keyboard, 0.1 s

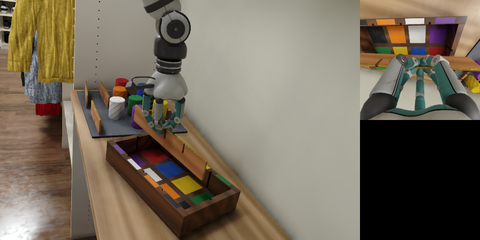R 13 361 717, 5 100 -2, 28 1 96, 6, tips 0 -12 145, 11 -4 145, 5 10 145, -5 7 143, -11 -2 145. Base. Camera 503, 7 42 91, 99 -16 0

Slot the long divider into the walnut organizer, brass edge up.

> d4 f5 s7 x6
